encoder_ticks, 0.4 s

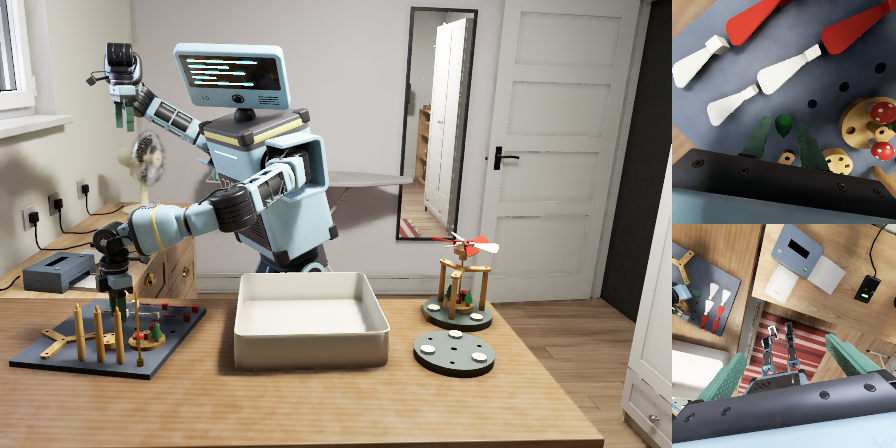R joints 138 28 -77 89 -61 115 -109, 412 -132 490, 0 0 -100, 0 -100 0, 110. L joints 97 38 -97 76 85 -75 44, 561 266 49, 0 -1 -100, -8 100 -1, 37. Torso joints 473. Base. Camera 864 1630 666, -56 -78 -27, -82 58 3
3617,2364,1171,3065,1357,3359,812,110,3156,2478,943,2915,3021,1195,2550,37,473,0,0,2048

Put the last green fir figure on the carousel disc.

3617,2364,1171,3065,1358,3359,813,110,3136,2468,941,2898,3008,1213,2551,37,473,0,0,2048
